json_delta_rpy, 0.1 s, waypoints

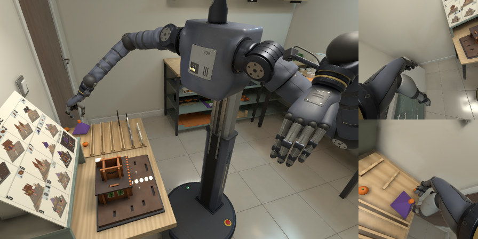R 471 -588 117, 0 -1 -100, 92 -40 0, 30, tips 15 24 124, 24 69 125, 7 69 125, -10 40 66, -21 39 59. L 288 426 448, 0 0 -100, -100 0 0, 96, tips 15 12 123, 21 -106 124, 4 -106 125, -13 -107 122, -28 -104 102. Base. Camera 720 514 731, -58 -61 -54, -73 68 3

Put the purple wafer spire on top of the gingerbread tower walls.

{"right": {"position": {"x": -0.1, "y": -0.3, "z": -13.5}, "rotation": {"roll": 0.0, "pitch": 0.0, "yaw": 0.8}, "grip": 0.22, "thumb": {"thumb_x": 0.0, "thumb_y": 3.4, "thumb_z": 0.0}, "index": {"index_x": 0.0, "index_y": -5.3, "index_z": 0.0}, "middle": {"middle_x": 0.0, "middle_y": -5.3, "middle_z": 0.0}, "ring": {"ring_x": 0.0, "ring_y": 0.0, "ring_z": -0.3}, "little": {"little_x": -0.6, "little_y": -0.3, "little_z": -0.9}}, "left": {"position": {"x": -0.1, "y": 0.5, "z": -0.1}}, "base": {"forward": 0.0, "left": -0.1, "turn_left": 0.0}}
